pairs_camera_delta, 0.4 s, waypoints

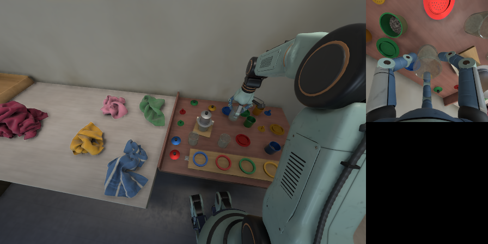R 294 -59 672, 0 60 80, -100 8 -5, 50, tips 0 -32 146, 30 17 146, -29 16 146. Base. Camera 1426, 0 -60 -80

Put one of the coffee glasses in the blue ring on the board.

position x=-57 y=+29 z=-67 rotation rx=-0.3 ry=-0.1 rz=+0.0 grip=-15 thumb thumb_x=+0 thumb_y=+9 thumb_z=-3 index index_x=-11 index_y=-7 index_z=-4 middle middle_x=+10 middle_y=-6 middle_z=-4 | base forward=+0 left=+0 turn_left=+0.0
